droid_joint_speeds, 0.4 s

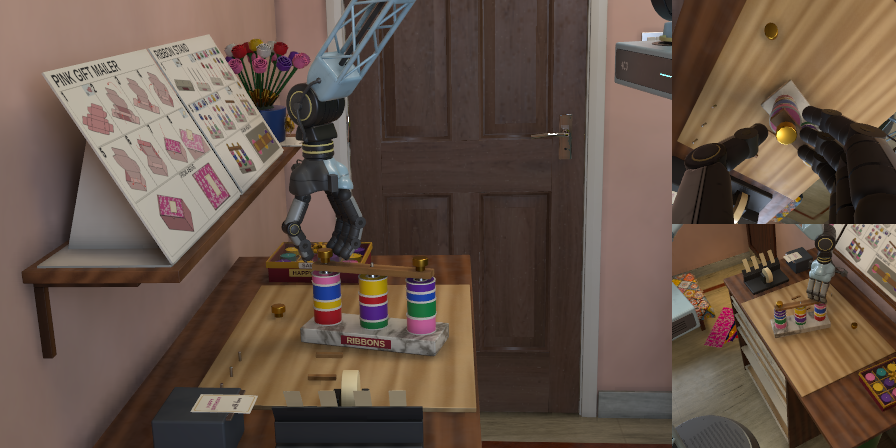R joints -26 70 -40 92 -119 -43 -68, 766 -15 191, 0 0 -100, -91 -41 0, 43, tips 0 -34 176, 30 32 178, 0 32 178, -30 32 178. Torso joints 860. Camera 799 1703 680, -3 -97 -25, -100 5 -4

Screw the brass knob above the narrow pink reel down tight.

[0.17, -0.13, 0.28, 0.02, -0.32, 0.20, -1.52, 0.72, 0.000, 0.000, 0.000, 0.000, 0.000, 0.000, 0.000, 0.000, 0.000, 0.000, 0.000, 0.000, 0.000]
